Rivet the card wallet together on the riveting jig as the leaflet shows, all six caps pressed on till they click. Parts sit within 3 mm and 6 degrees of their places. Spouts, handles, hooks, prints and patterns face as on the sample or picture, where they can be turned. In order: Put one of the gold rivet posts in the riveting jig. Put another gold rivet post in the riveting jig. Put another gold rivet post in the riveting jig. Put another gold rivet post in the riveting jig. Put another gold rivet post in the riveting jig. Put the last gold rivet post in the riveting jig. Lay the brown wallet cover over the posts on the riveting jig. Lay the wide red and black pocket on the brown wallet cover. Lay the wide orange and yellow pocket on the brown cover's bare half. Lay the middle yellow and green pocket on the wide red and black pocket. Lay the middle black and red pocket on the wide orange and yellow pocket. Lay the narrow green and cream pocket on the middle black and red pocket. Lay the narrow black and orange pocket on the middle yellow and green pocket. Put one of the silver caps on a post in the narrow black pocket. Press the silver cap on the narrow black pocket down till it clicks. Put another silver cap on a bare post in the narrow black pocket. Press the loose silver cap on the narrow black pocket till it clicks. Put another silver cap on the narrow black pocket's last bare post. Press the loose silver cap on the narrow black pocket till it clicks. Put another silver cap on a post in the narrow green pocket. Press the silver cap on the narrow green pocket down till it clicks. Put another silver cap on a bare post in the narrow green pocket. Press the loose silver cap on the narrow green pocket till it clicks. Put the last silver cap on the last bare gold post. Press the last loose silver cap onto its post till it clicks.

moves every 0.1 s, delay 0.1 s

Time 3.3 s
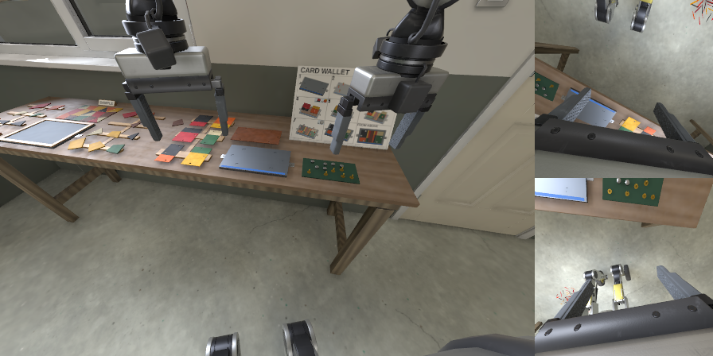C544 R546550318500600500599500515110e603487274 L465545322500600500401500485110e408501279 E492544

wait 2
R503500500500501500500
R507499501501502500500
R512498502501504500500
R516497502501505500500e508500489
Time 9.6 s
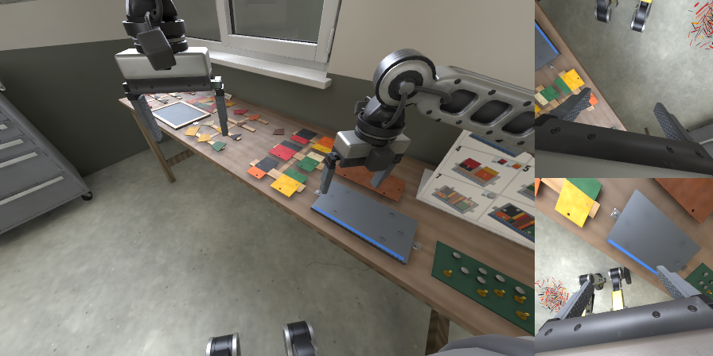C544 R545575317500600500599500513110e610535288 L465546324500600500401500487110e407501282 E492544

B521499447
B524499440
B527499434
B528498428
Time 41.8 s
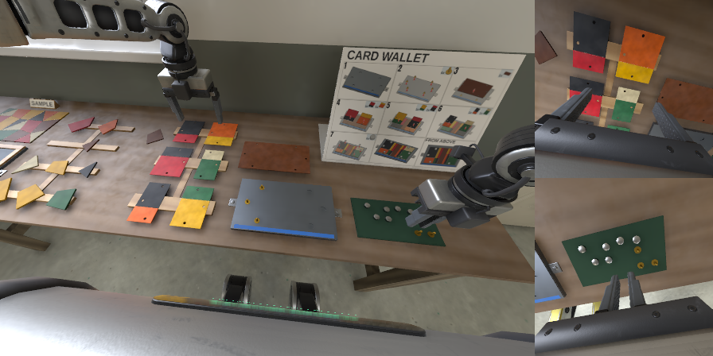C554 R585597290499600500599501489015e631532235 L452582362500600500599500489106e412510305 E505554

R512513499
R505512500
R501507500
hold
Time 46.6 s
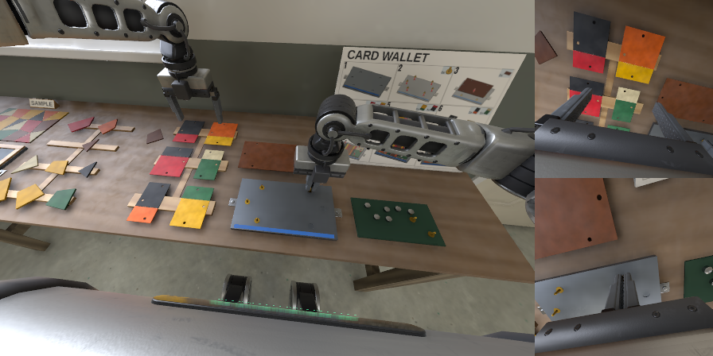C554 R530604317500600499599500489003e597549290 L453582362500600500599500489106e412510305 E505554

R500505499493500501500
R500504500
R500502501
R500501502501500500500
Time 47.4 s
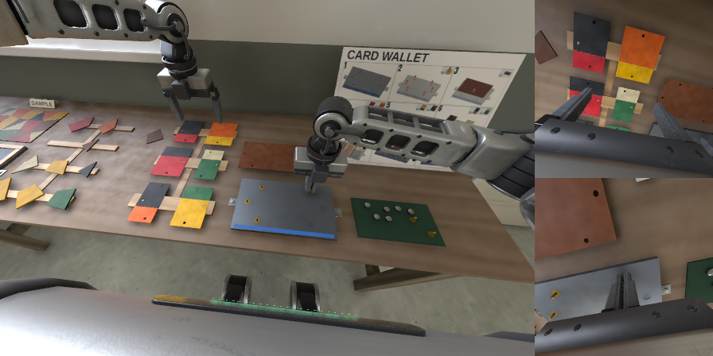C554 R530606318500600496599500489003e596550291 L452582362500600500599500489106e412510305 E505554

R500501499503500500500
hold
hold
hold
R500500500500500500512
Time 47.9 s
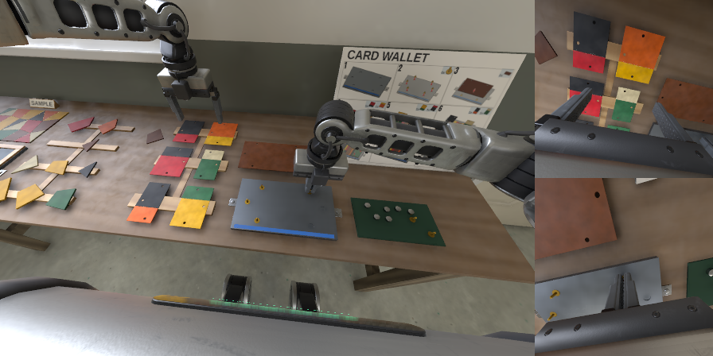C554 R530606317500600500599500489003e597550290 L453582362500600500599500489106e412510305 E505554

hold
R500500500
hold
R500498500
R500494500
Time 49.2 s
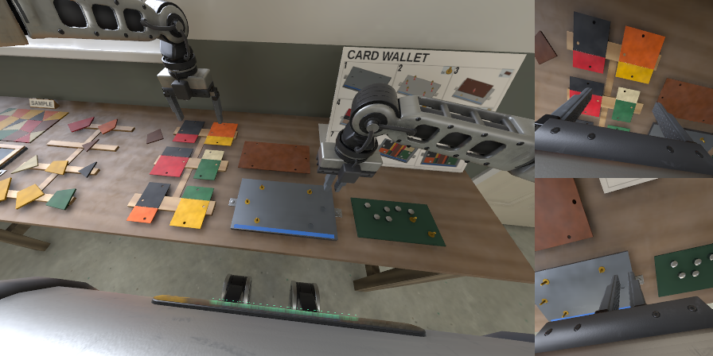C554 R543597312500600500599500489015e609544282 L453582362500600500599500489106e412510305 E505554

R545501481
R546500481
R546500481
R546500480
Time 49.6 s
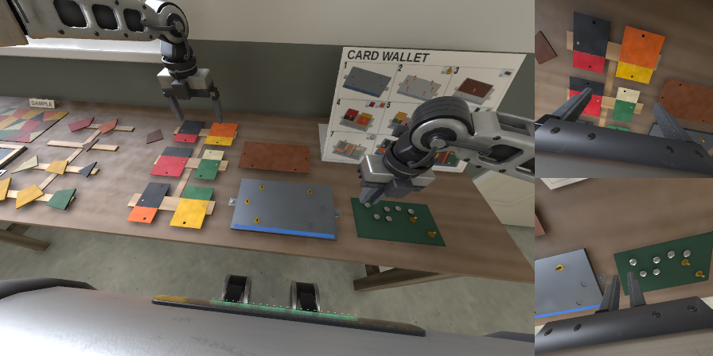C554 R564597303500600501599500489015e623541262 L452582362500600500599500489106e412510305 E505554

R545500481
R545500481
R543500482
R539500484
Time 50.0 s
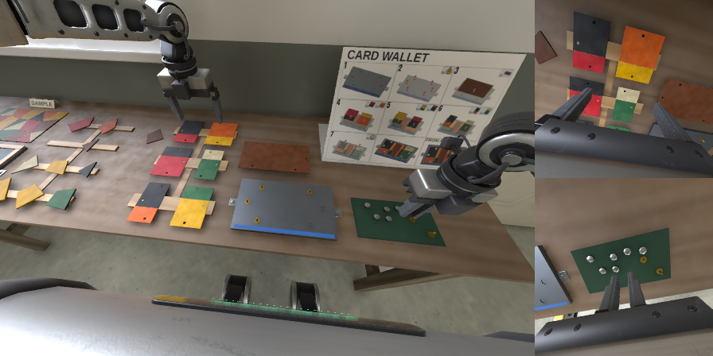C554 R584597295500600500599500489015e630534240 L453582362500600500599500489106e412510305 E505554

R531504487
R522510491
R513513495
R505513498
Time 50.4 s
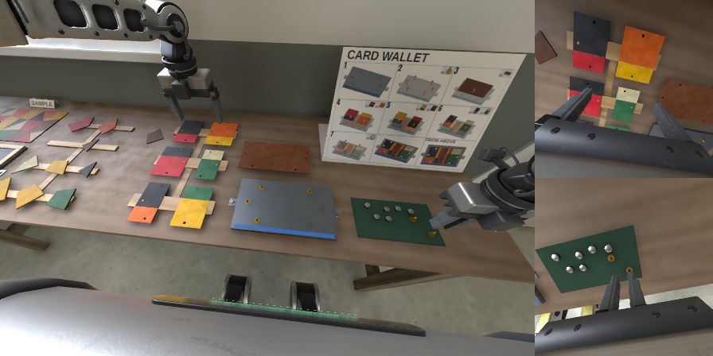C554 R598599289500600500599500489015e631529226 L452582362500600500599500489106e412510305 E505554

R501509500
hold
hold
hold
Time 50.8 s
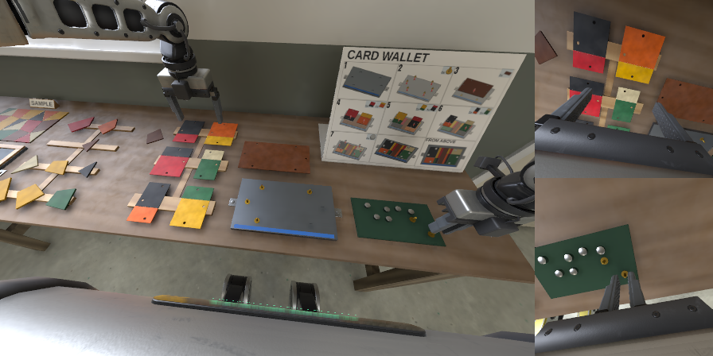C554 R599603288500600500599500489015e631529226 L453582362500600500599500489106e412510305 E505554

R500500500
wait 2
R501504500
R501509500
R501511501
R500509501
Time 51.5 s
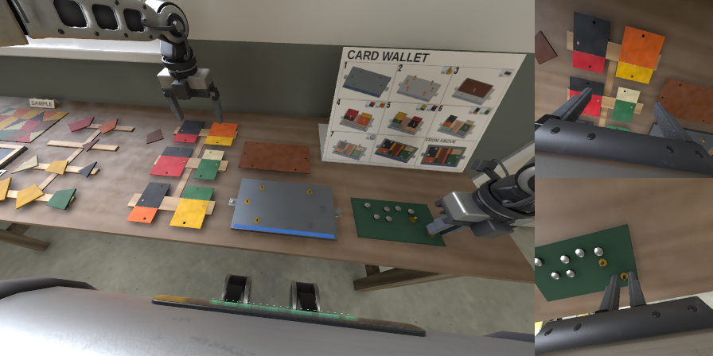C554 R599605289500600500599500489015e631530227 L453582362500600500599500489106e412510305 E505554

R499505500
hold
hold
R500500500500500500485
hold
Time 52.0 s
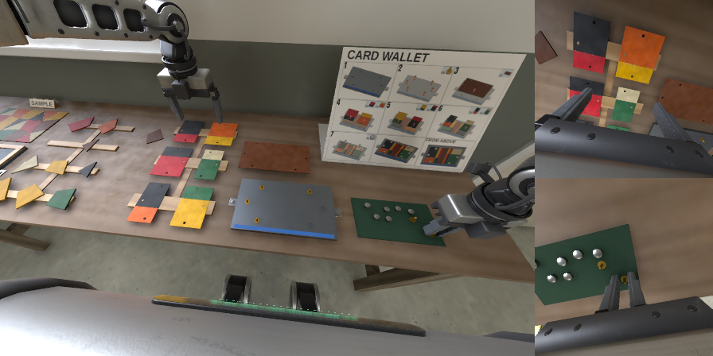C554 R599607289500600500599500489015e631530227 L453582362500600500599500489106e412510305 E505554

hold
hold
R500499500
R500495500
R500490500
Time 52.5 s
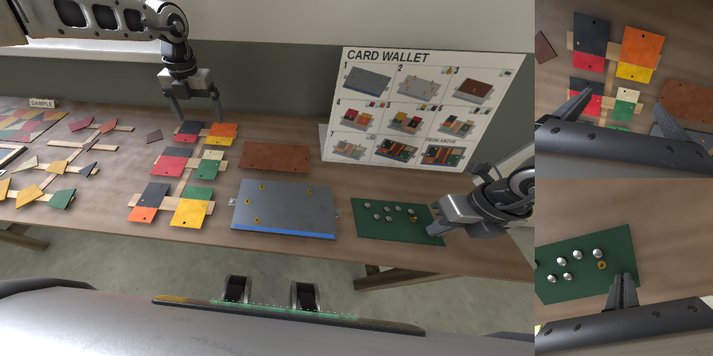C554 R599607289500600500599500489003e631530227 L453582362500600500599500489106e412510305 E505554

R497482501
R492477502
R484480504
R474487506
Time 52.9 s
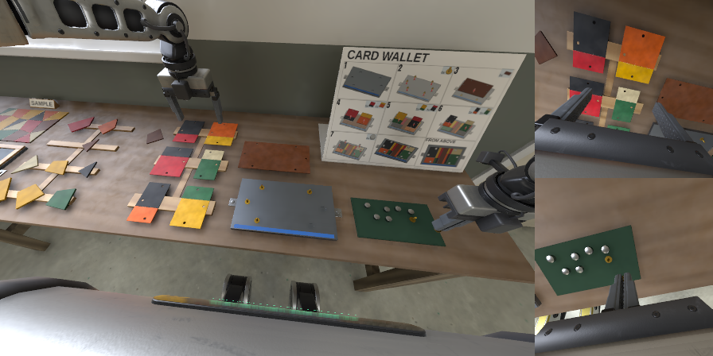C554 R597599289500600500599500489003e631529227 L453582362500600500599500489106e412510305 E505554

R464494510
R456498512e498513540
R452500512e493514547
R451500512e488514551
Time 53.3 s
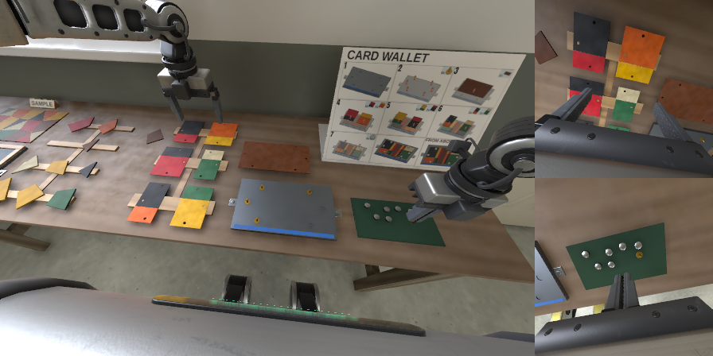C554 R580596294500600500599500489003e630534239 L453582362500600500599500489106e412510305 E505554

R451501512e483515552
R451500513e478514552
R451500512
R452501512
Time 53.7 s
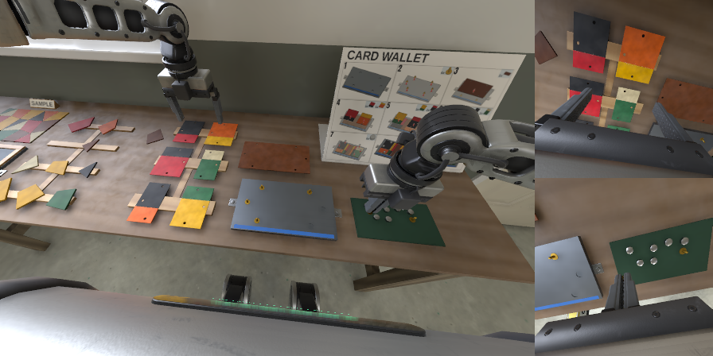C554 R558596299501600500599499489003e623541262 L453582362500600500599500489106e412510305 E505554

R456501511
R462503509
R473510507
R483516504
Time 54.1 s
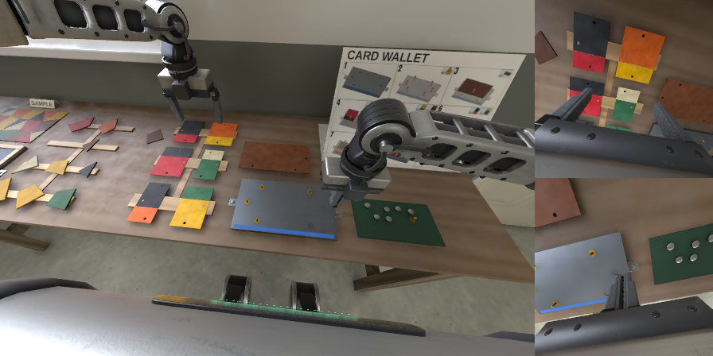C554 R540598304501600500599499489003e610546281 L453582362500600500599500489106e412510305 E505554

R492515502
R498511501
R500506500
hold
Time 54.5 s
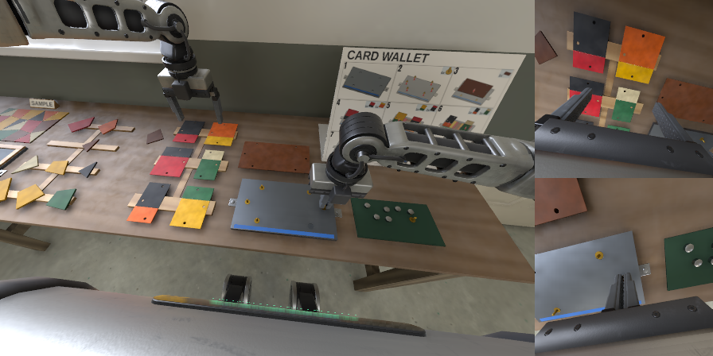C554 R537604304500600500599500489003e606549283 L453582362500600500599500489106e412510305 E505554

hold
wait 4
R500503500495500501500
R500505499491500501500
R500505499493500501500
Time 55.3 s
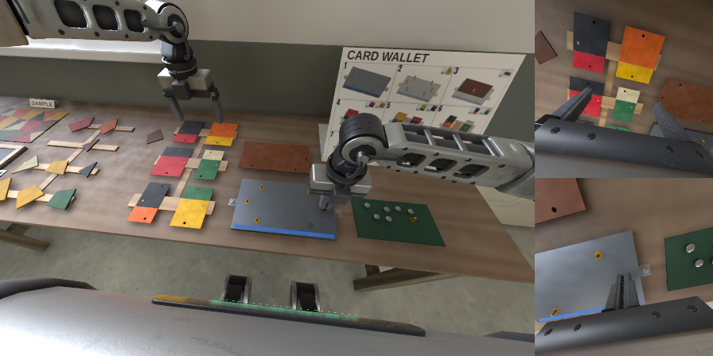C554 R537604304500600497599500489003e606550283 L453582362500600500599500489106e412510305 E505554

R500504500
R500502501
R500501501
R500501502503500499500
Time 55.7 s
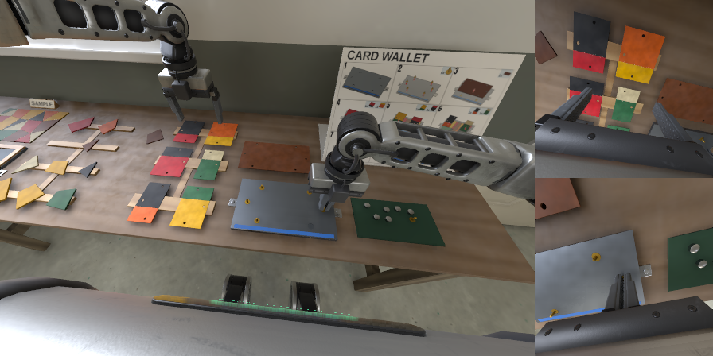C554 R537606304499600491599500489003e605550283 L453582362500600500599500489106e412510305 E505554

R500501501505500499500
R500501500506500500500
R500501499505500500500
R499501499503500500500
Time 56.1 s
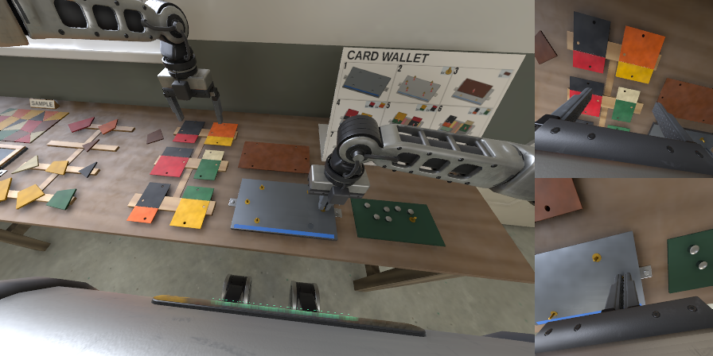C554 R537606305499600497599500489003e605550283 L453582362500600500599500489106e412510305 E505554

hold
R500501500
hold
hold
R500501500500500500512
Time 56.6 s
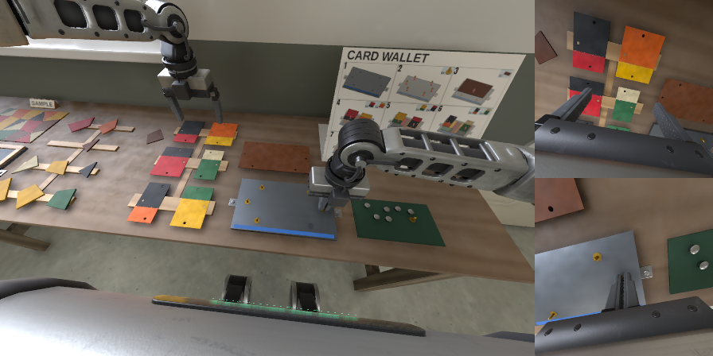C554 R537606304499600500599501489003e606550283 L453582362500600500599500489106e412510305 E505554

hold
hold
hold
R500497500
R500493500
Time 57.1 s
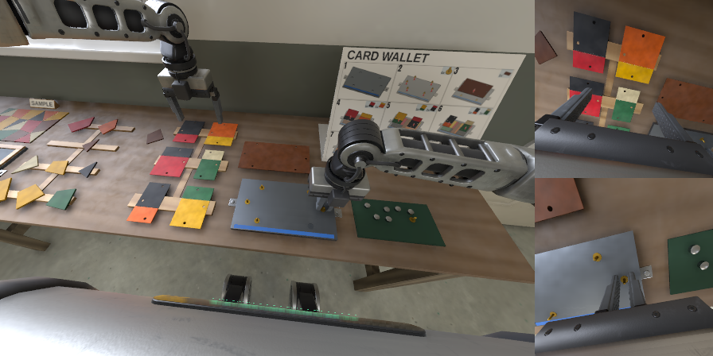C554 R537606304500600500599500489015e606551283 L453582362500600500599500489106e412510305 E505554

R502486500
R506480499
R514481498
R524488497
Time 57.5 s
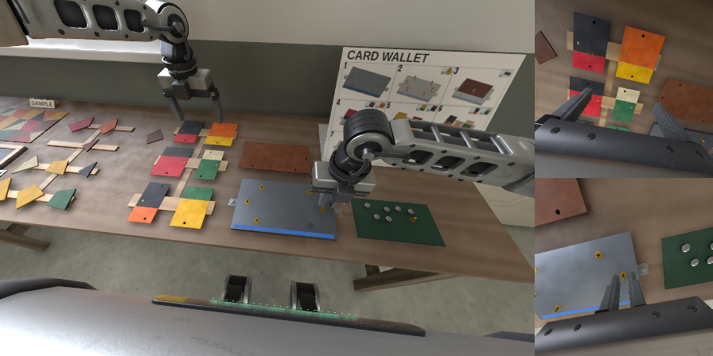C554 R538600304499600500599501489015e607548282 L453582362500600500599500489106e412510305 E505554

R535494496
R544498495
R549500494
R551500494
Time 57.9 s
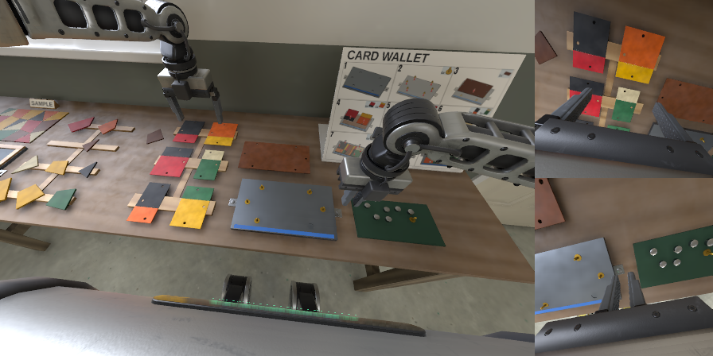C554 R553597303499600500599501489015e618543271 L453582362500600500599500489106e412510305 E505554

R551500494500500499500
R551501494
R548501494
R544500495
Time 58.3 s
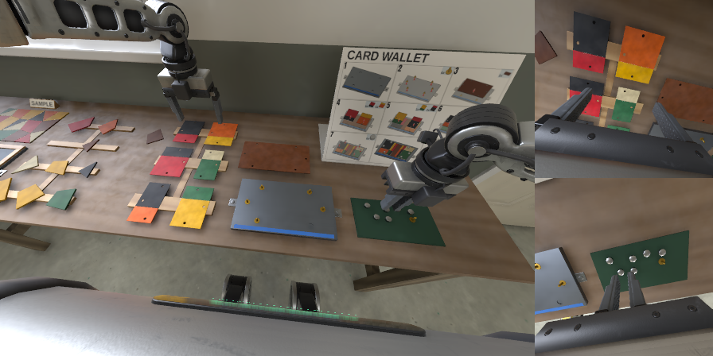C554 R575597300500600500599500489015e628538250 L452582362500600500599500489106e412510305 E505554

R536503496
R526510497
R515513498
R506512499
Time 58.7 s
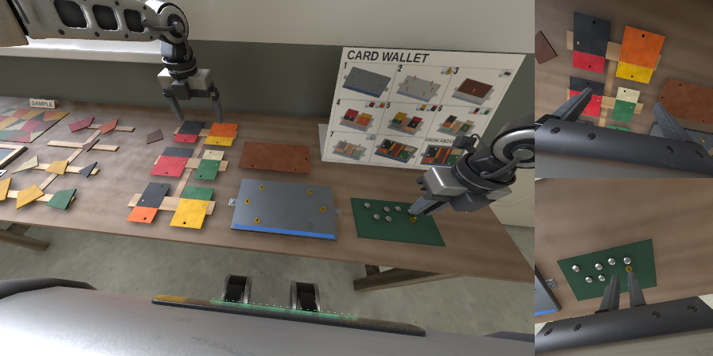C554 R591599298500600500599500489015e630534238 L453582362500600500599500489106e412510305 E505554

R501509500
R500504500
R500501500
hold
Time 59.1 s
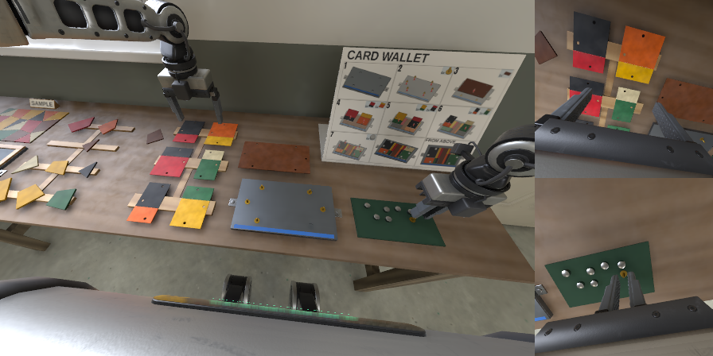C554 R593603298500600500599500489015e630534237 L453582362500600500599500489106e412510305 E505554

hold
hold
R499505501
R499509501
R500510501
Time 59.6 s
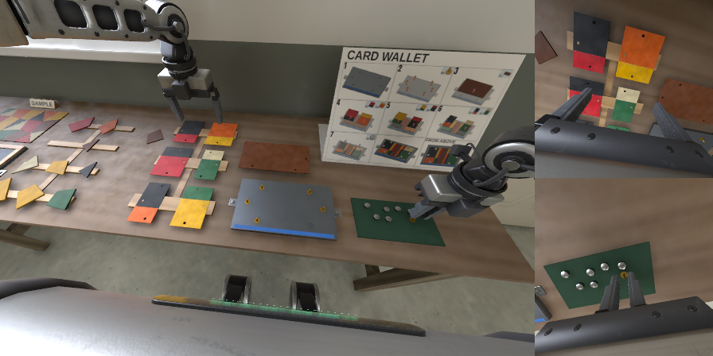C554 R593604298500600500599500489015e630535238 L453582362500600500599500489106e412510305 E505554

R500509500
hold
R500502500
hold
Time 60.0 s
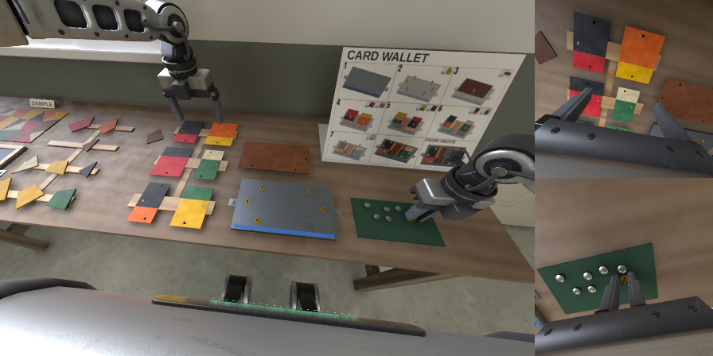C554 R593607298500600500599500489015e630536239 L453582362500600500599500489106e412510305 E505554

R500500500500500500485
hold
hold
hold
R500497500
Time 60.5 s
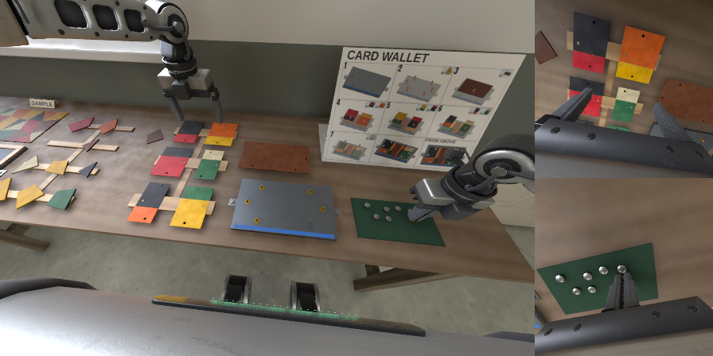C554 R593607298500600500599500489003e630536239 L453582362500600500599500489106e412510305 E505554

R500493500
R498486500
R495478500
R488478499
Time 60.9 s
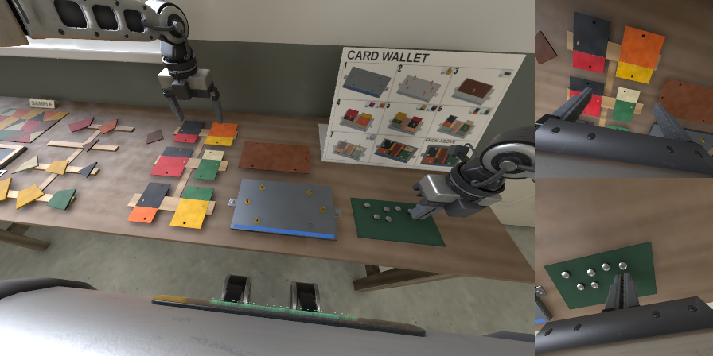C554 R592601298500600500599500489003e630535238 L452582362500600500599500489106e412510305 E505554

R478484498
R467491498e497502521
R457496497
R451499496
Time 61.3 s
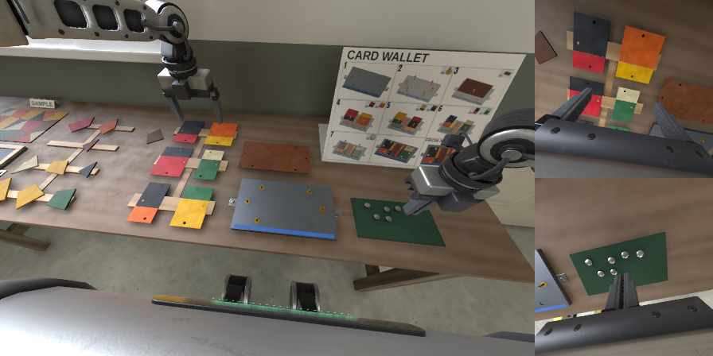C554 R580596297500600500599500489003e630535243 L452582362500600500599500489106e412510305 E505554

R450501496
R449500497
R449500496
R449500496
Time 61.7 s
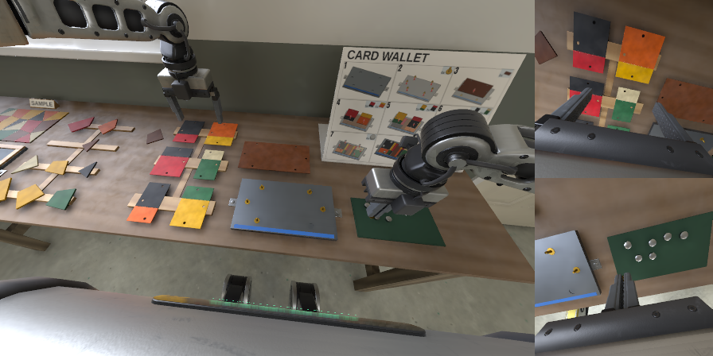C554 R558596295501600500599499489003e624540261 L453582362500600500599500489106e412510305 E505554

R449500496
R452501496
R457502497
R466506498
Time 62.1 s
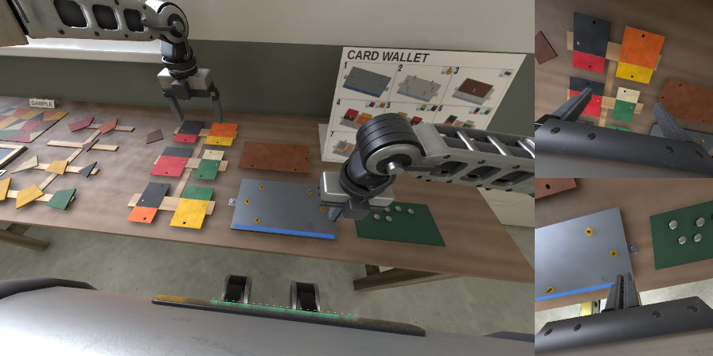C554 R536597294501600500599499489003e609547281 L453582362500600500599500489106e412510305 E505554

R477513498
R487516499
R495514500
R499509500
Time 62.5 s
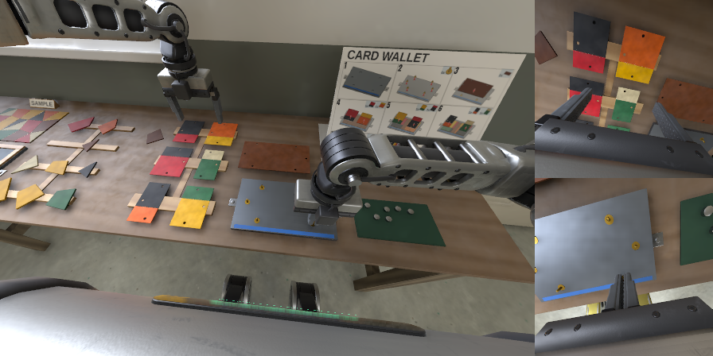C554 R527602293500600500599500489003e599551288 L453582362500600500599500489106e412510305 E505554

hold
hold
R500500500
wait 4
R500502499495500501500
R499505499491500501500
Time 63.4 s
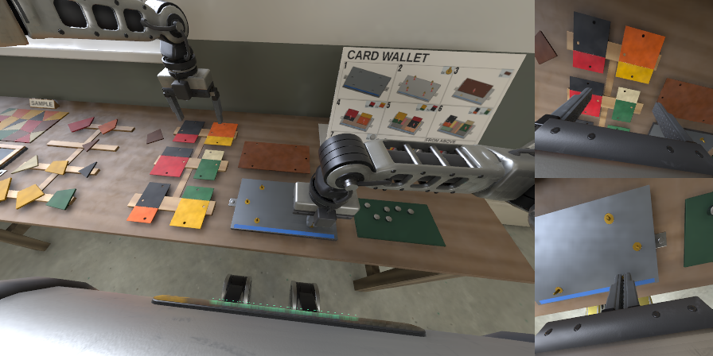C554 R527604293500600500599500489003e599553287 L453582362500600500599500489106e412510305 E505554

R499505500493500501500
R500504500
R501502501
R501501502
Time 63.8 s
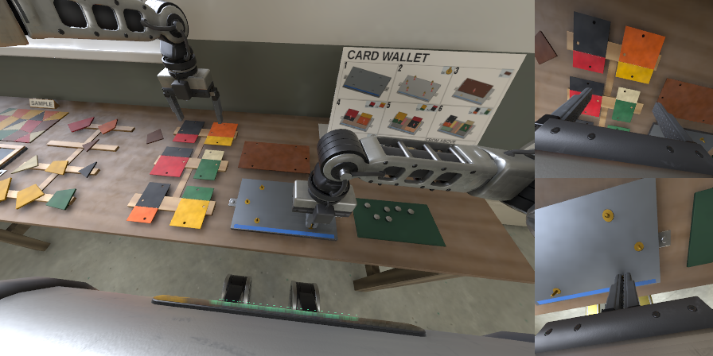C554 R527606293499600491599500490003e599554287 L453582362500600500599500489106e412510305 E505554

R500501502503501499500
R500501501505501499500
R500501500506500500500
R500501499505500500500
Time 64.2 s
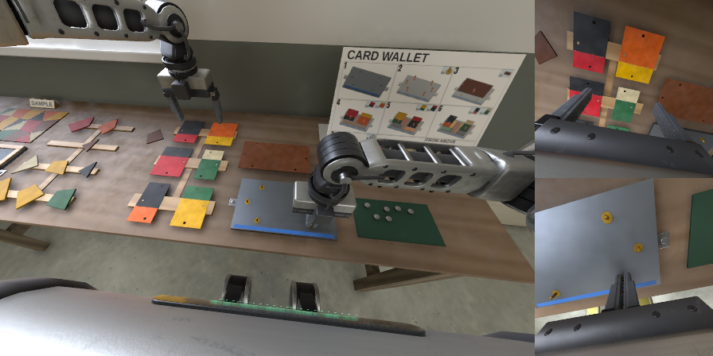C554 R527606293500600495599500489003e599554287 L452582362500600500599500489106e412510305 E505554

R500500499503500499500
hold
hold
hold
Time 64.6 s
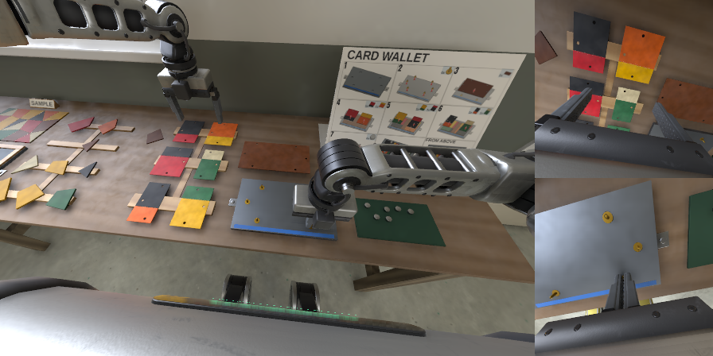C554 R527606293500600500599500489003e599554287 L453582362500600500599500489106e412510305 E505554

R500500500500500501512 L505500500
R500500500500500501540 L512500501
R500496500500500500540 L522500503
R500490501500500499540 L532500505
